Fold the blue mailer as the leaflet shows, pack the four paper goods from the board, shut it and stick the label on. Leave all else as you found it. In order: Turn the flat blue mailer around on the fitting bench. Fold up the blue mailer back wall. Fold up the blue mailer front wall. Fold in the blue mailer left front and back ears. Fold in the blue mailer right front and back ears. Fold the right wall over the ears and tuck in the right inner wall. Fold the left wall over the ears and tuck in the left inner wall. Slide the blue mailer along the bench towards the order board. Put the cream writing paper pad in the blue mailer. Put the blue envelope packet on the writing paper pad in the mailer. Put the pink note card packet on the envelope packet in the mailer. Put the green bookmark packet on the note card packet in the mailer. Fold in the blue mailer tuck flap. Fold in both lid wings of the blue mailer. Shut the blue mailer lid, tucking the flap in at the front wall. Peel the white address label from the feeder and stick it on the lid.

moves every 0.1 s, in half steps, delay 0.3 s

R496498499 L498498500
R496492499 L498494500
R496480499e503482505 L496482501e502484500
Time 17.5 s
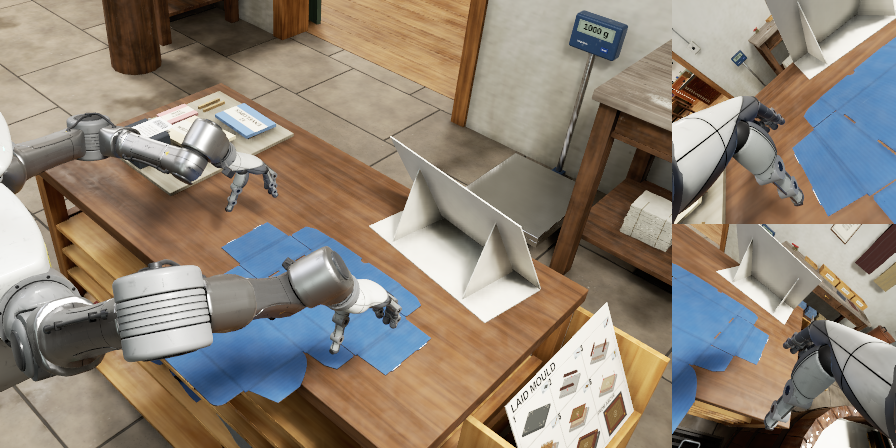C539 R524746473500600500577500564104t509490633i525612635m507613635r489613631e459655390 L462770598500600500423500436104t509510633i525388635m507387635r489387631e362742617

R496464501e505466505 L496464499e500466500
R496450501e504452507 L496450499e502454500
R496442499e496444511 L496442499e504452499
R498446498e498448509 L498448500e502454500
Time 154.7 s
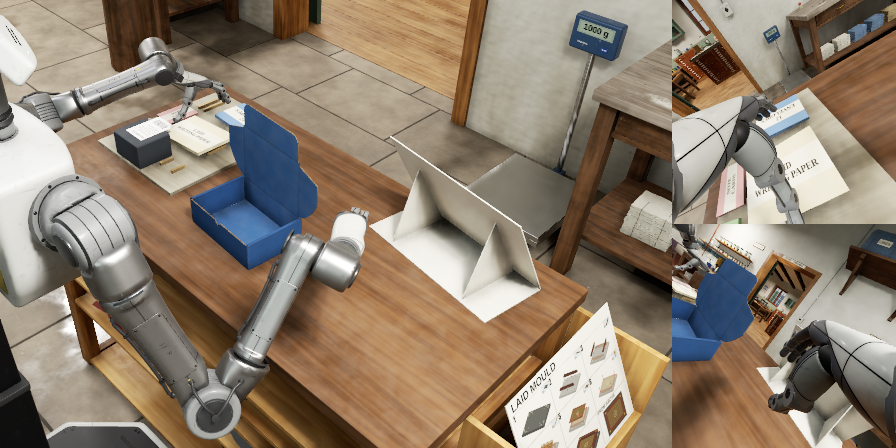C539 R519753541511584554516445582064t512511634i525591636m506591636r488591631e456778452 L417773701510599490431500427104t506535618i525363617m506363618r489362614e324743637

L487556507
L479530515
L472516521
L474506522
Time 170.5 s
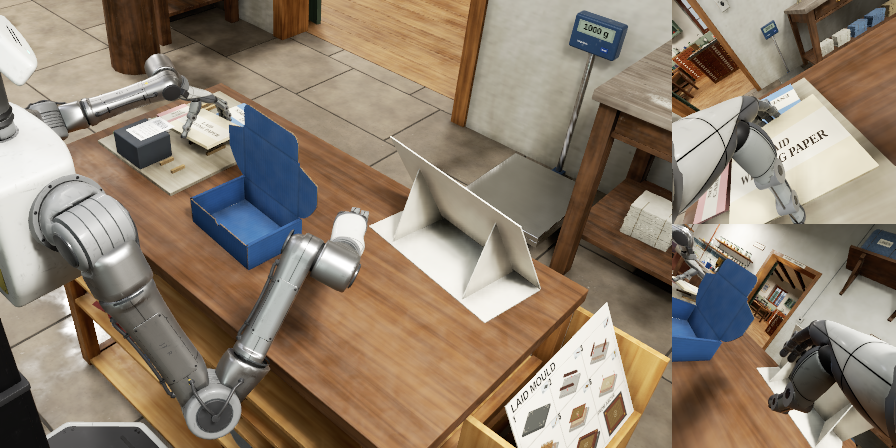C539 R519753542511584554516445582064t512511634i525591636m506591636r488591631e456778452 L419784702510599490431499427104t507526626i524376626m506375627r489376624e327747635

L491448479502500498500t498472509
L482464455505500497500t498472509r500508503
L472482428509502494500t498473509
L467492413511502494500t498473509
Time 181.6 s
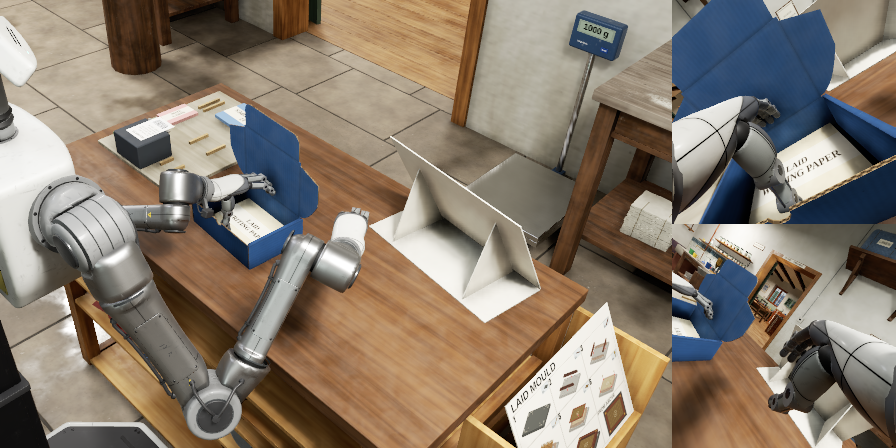C539 R519753541511583554516445582064t512511634i525591636m506591636r488591631e456778452 L459782604530593520432536436104t508517630i525373625m507375627r488373623e345780593

L491464496478500523500t496528495i501488496m500494500r500499500e547458535
L493480495488500513500t495536496i501486497m500494501r500501502e527474521
L496490499i501493501m500499503r500502502
Lt499508498i500506505r500504503
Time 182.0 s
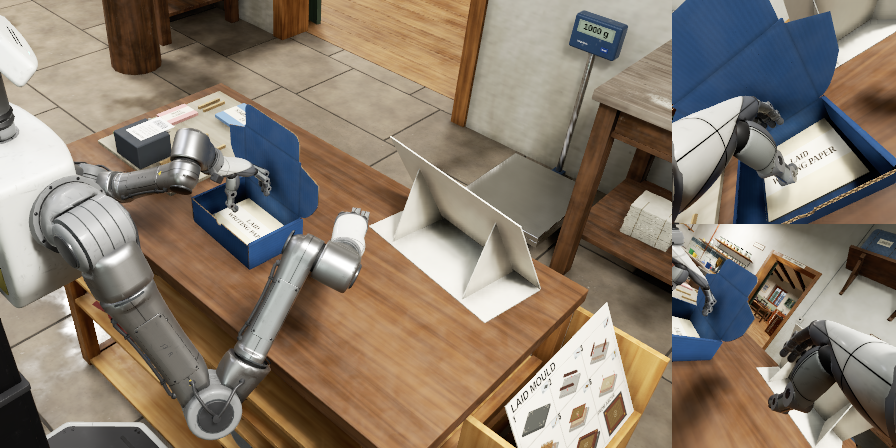C539 R519753541511584554516445582064t512511634i525591636m506591636r488591631e456778452 L457774602508600500427506432076t514479634i524390630m506385630r489379625e359770603

Lt500487503i500506502m500504501
Lt500501500i500502501m500501500r500501500
Lt500503499i500501501r500501500
L498500500t499507498
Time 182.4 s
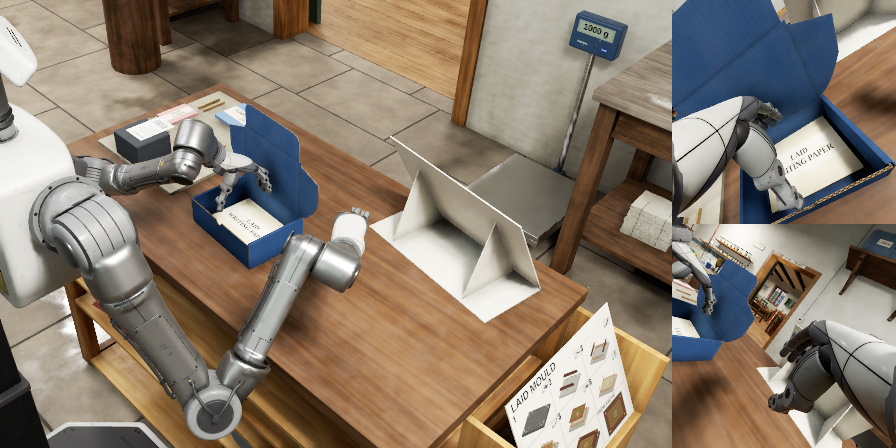C539 R519753541511583554516445582064t512511634i525591636m506591636r488591631e456778452 L457772602504600497426501432104t508514630i525380631m507382633r489381628e362767606

hold
hold
L496498501
hold
hold
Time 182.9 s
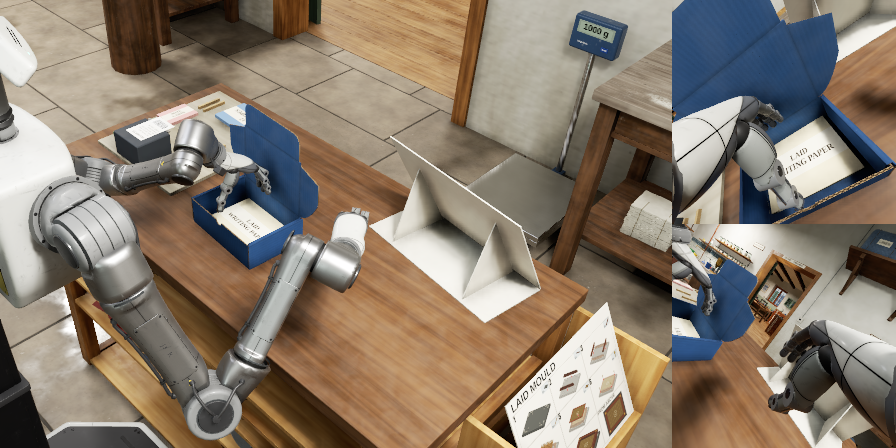C539 R519753541511583554516445582064t512511634i525591636m506591636r488591631e456778452 L457772602504600497426501432104t508515630i525383632m507382632r489382628e362767606

R498498498
R500498498 B500501500
R501498496 B500503500
R503496493 B500505500
R506496490 B501507500
R508498488 B501508499
R510498488 B501509499
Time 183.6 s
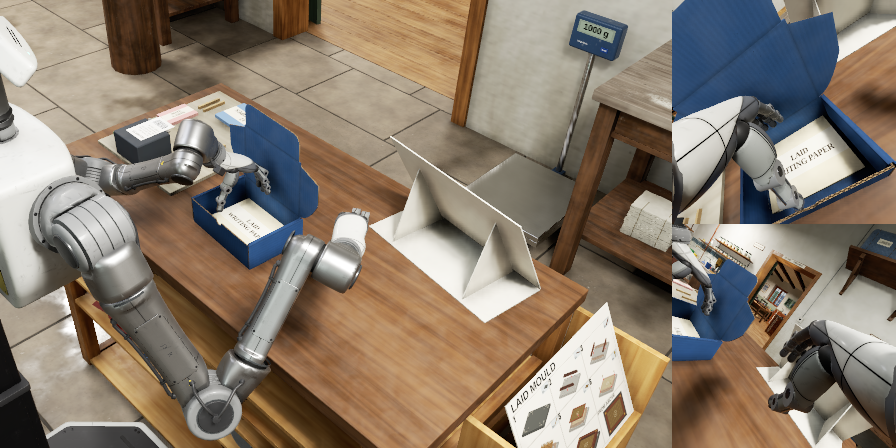C539 R519753541511583554516445582064t512511634i525591636m506591636r488591631e456778452 L457772602504600497426501432104t508515630i525383632m507382632r489382628e362767606

R513498485 B501511500
R515498482 B501512500
R515498482 B501513499
R516496480 B501514499
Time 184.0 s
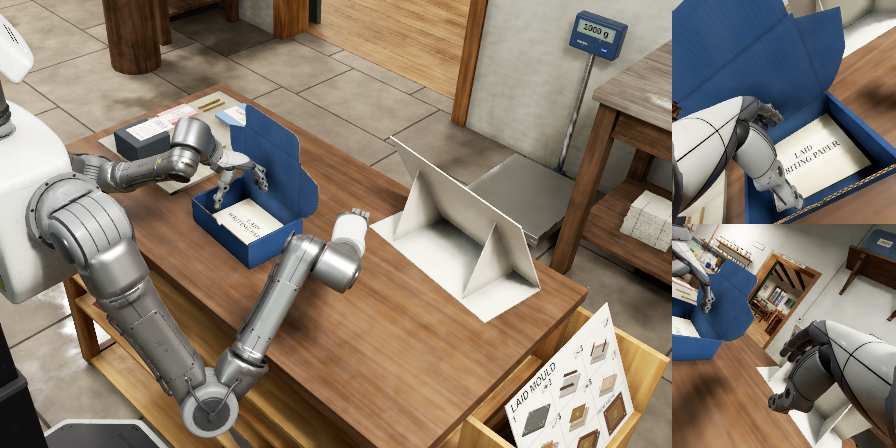C539 R519753541511583554516445582064t512511634i525591636m506591636r488591631e455777453 L455772604504600497426501432104t508515630i525383632m507382632r489382628e360767609

R520496477 B501516499
R520498477e509490496 B501516499
R520498477e509492496 B501517499
R522498477e513490493 B501517499
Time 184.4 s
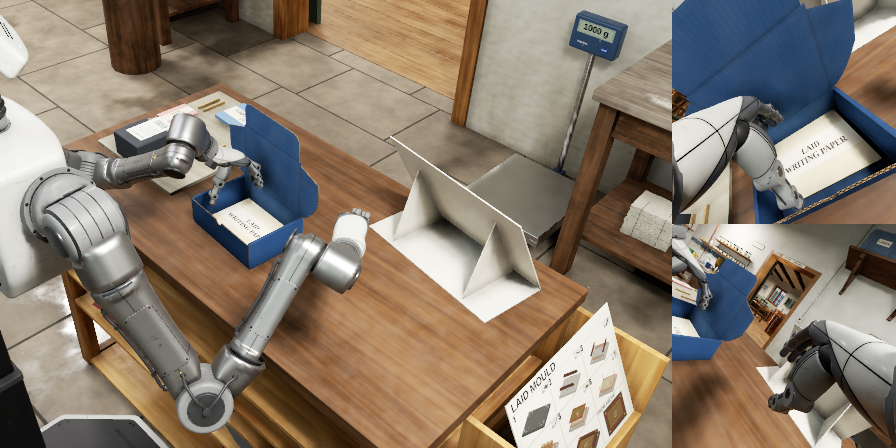C539 R519753541511583554516445582064t512511634i525591636m506591636r488591631e453775454 L451772608504600497426501433104t508515630i525383632m507382632r489382628e357767613

R521498475e514488491 B501517499
R521496475e512488491 B502517500
R521498475500498500500e513488493 B502518500
R522498477 B501518499
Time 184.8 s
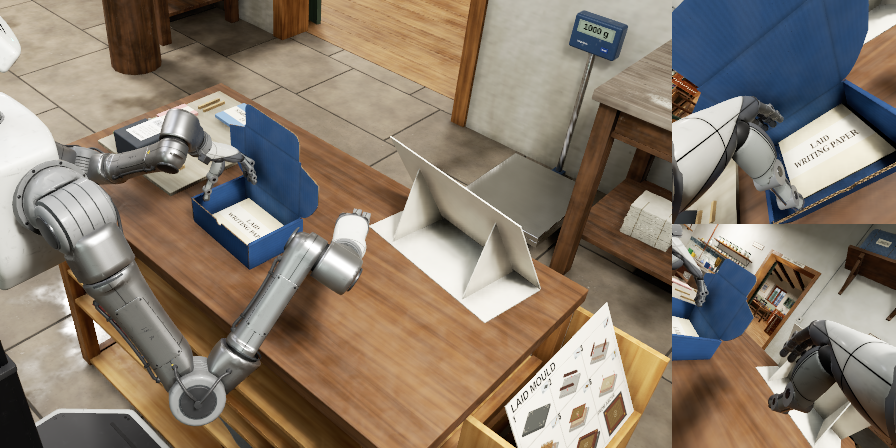C539 R520753541511583554517445582064t512511634i525591636m506591636r488591631e450774457 L447772613504600497426501433104t508515630i525383632m507382632r489382628e352767618

R520496477 B501517499
R519496475 B501516499
R520498477 B501515499
R518498480 B501514499
